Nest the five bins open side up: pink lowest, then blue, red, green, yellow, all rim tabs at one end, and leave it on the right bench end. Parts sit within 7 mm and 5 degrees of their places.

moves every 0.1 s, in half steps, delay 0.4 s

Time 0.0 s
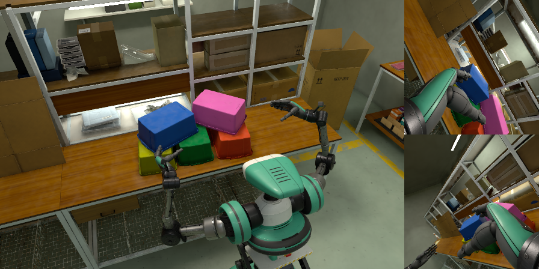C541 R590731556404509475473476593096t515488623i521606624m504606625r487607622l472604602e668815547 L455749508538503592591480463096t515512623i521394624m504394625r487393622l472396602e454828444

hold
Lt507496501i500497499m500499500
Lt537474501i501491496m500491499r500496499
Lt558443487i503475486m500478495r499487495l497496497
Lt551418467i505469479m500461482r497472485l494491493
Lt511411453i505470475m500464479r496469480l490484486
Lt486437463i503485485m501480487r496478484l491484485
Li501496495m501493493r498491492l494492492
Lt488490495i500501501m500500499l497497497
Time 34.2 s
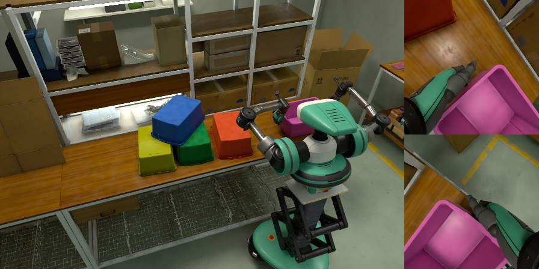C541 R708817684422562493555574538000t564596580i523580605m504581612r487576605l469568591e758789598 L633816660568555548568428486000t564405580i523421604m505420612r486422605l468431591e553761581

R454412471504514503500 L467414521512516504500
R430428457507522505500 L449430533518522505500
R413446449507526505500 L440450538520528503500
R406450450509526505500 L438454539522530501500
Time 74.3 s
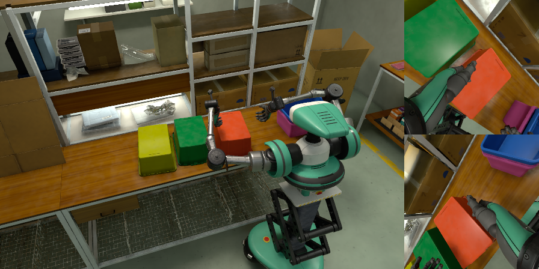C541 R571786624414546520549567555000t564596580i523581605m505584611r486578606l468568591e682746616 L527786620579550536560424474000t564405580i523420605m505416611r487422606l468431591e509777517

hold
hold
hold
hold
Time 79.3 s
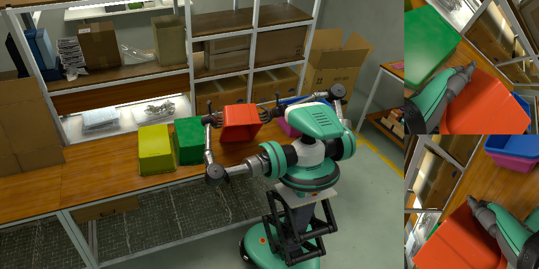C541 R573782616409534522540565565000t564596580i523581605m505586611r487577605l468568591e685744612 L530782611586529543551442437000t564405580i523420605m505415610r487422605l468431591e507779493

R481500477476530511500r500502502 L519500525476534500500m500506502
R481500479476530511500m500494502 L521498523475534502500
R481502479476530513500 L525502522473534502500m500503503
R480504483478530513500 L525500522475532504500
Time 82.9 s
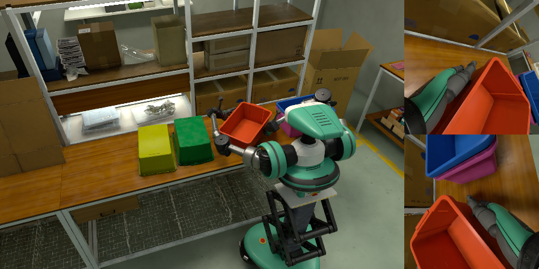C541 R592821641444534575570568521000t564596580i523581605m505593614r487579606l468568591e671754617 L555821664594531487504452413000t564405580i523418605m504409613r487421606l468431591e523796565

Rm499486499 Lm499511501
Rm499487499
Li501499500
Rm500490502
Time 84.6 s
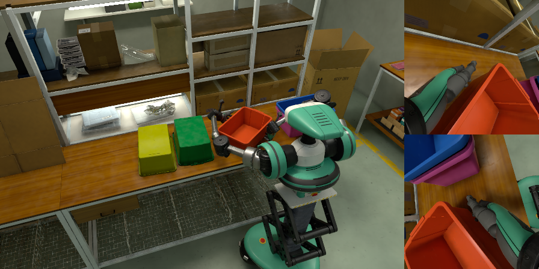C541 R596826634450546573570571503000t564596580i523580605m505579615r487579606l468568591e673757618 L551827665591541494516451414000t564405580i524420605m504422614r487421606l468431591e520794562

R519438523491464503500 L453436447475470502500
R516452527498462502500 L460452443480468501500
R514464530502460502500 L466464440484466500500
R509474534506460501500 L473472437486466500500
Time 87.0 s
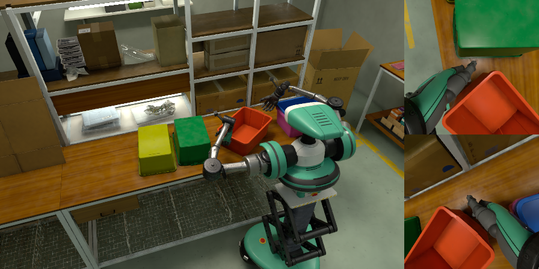C541 R595811672428553455513574567000t564596580i523580605m505584611r487579606l468568591e692774622 L534812606539559570556424533000t564405580i524420605m504416611r487421606l468431591e505780502

hold
R492500487500502500500 L506500511
R482500473 L513500522500502500500
R475500464500502500500 L520500529
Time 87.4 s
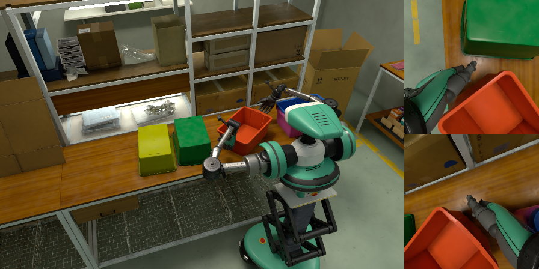C541 R592817674432555452510572568000t564596580i523580605m505584611r487579606l468568591e687777623 L537818605533562571554425539000t564405580i524420605m504416611r487421606l468431591e504780504

R475498464500502500500 L520498529500502502500
R477490466 L518490527e496488540
R480482473500502500500 L515482522500502500500
R489470482 L510470514
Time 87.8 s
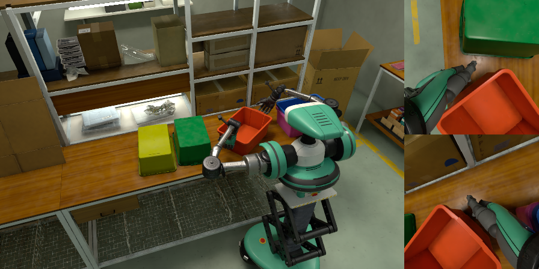C541 R591817672431555452511572568000t564596580i523580605m505584611r487579606l468568591e688777623 L538818606534562571554425539000t564405580i524420605m504416611r487421606l468431591e504780507

R490466484 L507464509i499501500l500501500
R490474486i500494501 L505470507m501503500r500503501
Ri500493501 Lm501504500
Ri500492501 Li500502501l500502500
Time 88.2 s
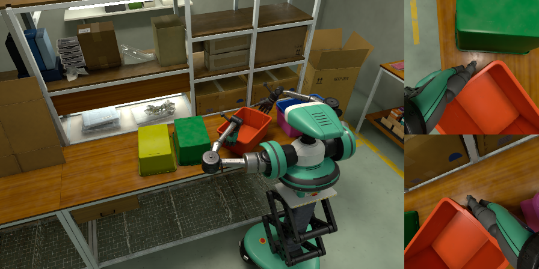C541 R587816666431555454512572568000t564596580i523582605m505584611r487579606l468568591e689775622 L541817612534563570555426539000t564405580i524420605m504415611r487421605l468431591e503778514

R492500489i499491501 L507498507i500503501m501505500r501504501
Ri499490501
Ri499491501 Lm500505500
Rm500498501
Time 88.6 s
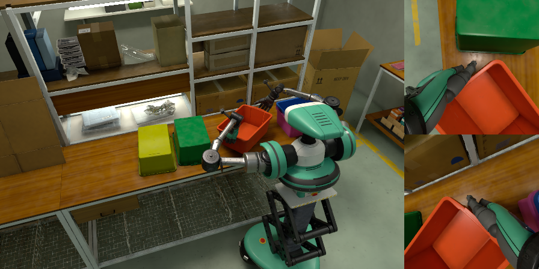C541 R586811665430556455513571569000t564596580i524586604m505584611r487579606l468568591e688773622 L542812612534563570555427539000t564405580i523418605m505413611r486420605l468431591e503777515

Li500501500r500502500l501501500
R493498491 L503496505
R500478488498502502500e507482497 L503476509504506499500i500501499
R509450483500508502500i500496500e521470493 L500450514506512499500
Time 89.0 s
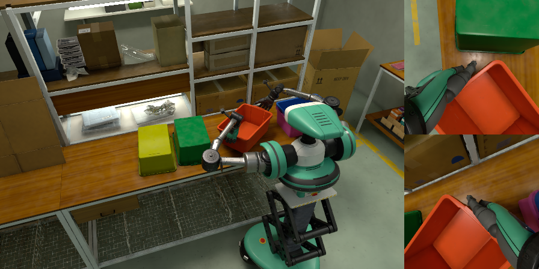C541 R586811665430556455513572569000t564596580i523580605m505585611r487579606l468568591e688773622 L542812613534563570555426539000t564405580i523420605m505416611r487421606l468432591e503777516

R518418476500516502500m500498501 L497418520508518501500l500499500
R523398471500520502500 L496398526508524501500
R525386467498522502500i500497500 L496384530510528499500r500502500
R527384468498524500500 L499384532510530499500m499504500e507468533
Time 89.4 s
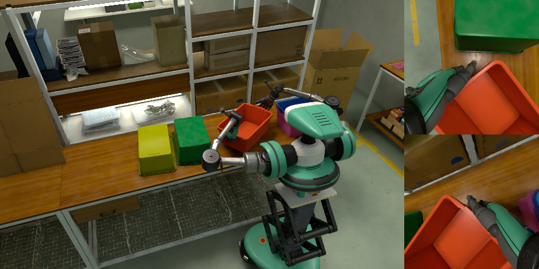C541 R586810665430556455513572568000t564596580i523579605m505585611r487579606l468568591e689772622 L542810613535563570556426538000t564405580i523420605m505416611r487422606l469432591e503777515

R535390471498524500500 L513388536510528499500e509462546
R550396477500522502500 L530396541510528499500e514458557
R572424491498518502500i500498499 L560422547508524499500
R592448504498512502500m499497500 L587448551506518499500i500500501r500502499
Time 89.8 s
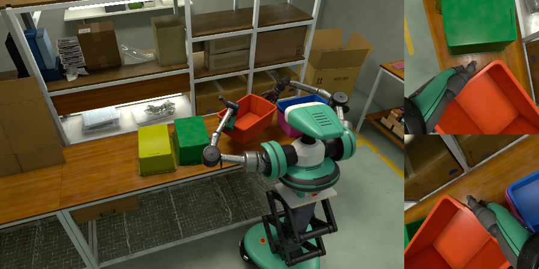C541 R593789661423555468525572565000t564596580i523579605m505585611r487579606l468568591e696763619 L540789617546560566562426524000t564405580i523420604m505415611r487421606l469431591e504774519

R605474514498508502500 L607474552504514499500
R610488518500506502500i500499500e571512470 L616488550503510496500
R610498520500506502500i501499500m500496501 L618494548503508496500m501505501r500502500
R608498522500504502500 L616496548502508498500i501501500e542472571
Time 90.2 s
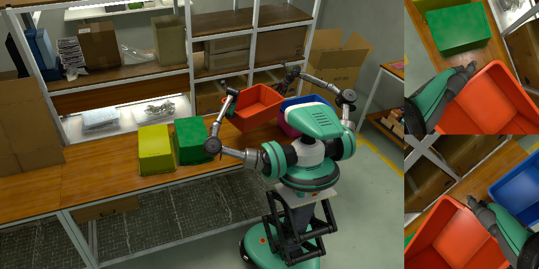C541 R606771660419556482536571560000t564596580i523579605m505585611r487579606l468568591e704754614 L546771625556558559566426510000t564405580i523420604m504415611r487422606l469431591e506766530

R608498522498504502500 L616498548502508498500
R610498522498504500500r500499500 L618498548502508498500
R610498522500506500500 L620498548503508496500
R610498522500506502500m500495501 L621498546505508497500
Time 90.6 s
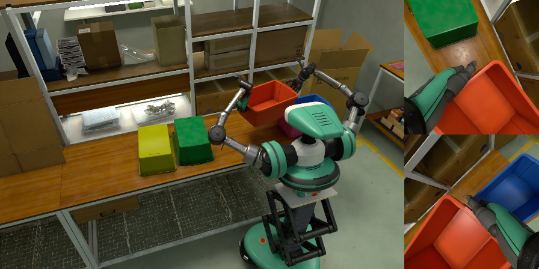C541 R629768665418555487539571558000t564596580i523580605m505585610r487579606l468568591e719757608 L568768634560558555566425506000t564405580i523419605m504415611r487422605l469431591e512761545

R610498522500504502500 L619498546503508496500m501506500
R608498522500504502500e528510476 L619498546503508496500i499501499r500501501
R608498524500506500500i500499501m499494501e524506475 L618498548503508496500
R608498524500506500500 L621498546502508498500
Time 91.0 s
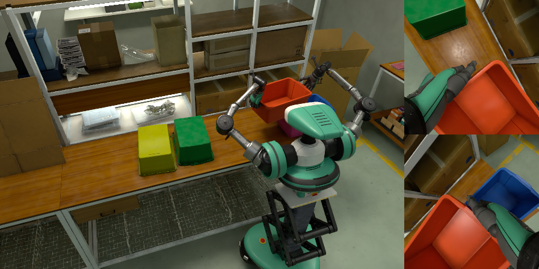C541 R653768671417556491542571556000t564596580i523580605m505585611r487579606l468568591e729762602 L590768644563558552567425502000t564405580i524419605m505415611r487422605l469431591e523755560

R608500524500506502500 L621498546502508498500m500506500
R608498524500504502500 L619498546503508496500l499500500
R598498521500504502500i500499500 L609498541503508496500i500499500
R580498518500504500500m500493500 L594498534503506496500e591490516
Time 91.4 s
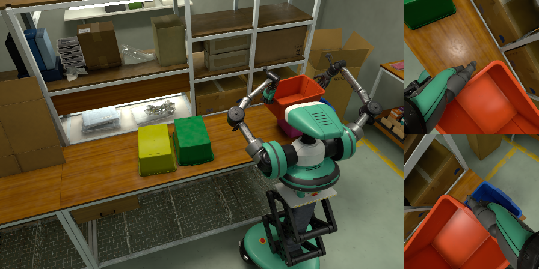C541 R676768676417556495545571554000t564596580i523580605m505585611r487578606l468568591e736764597 L612768653566557549566425499000t564405580i523420605m505415611r487421606l469431591e539752573

R547498509 L562498521505504497500e563488509
L531496509e526496502
Ri500500499 Lr501502500e506500501
Rm501493500 Lm500507499
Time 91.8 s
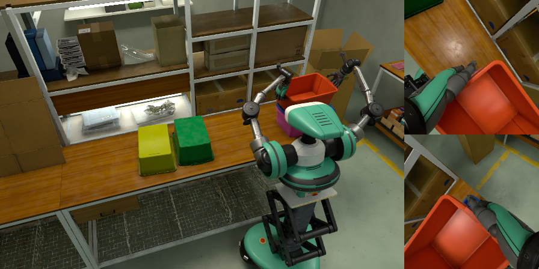C541 R697768681417555498546572552000t564596580i523580605m504585611r487578606l468568591e737766595 L631768661568558546567426496000t564405580i523420604m505415611r487422606l468431591e560750581

hold
Lm499507499r500502500
hold
hold
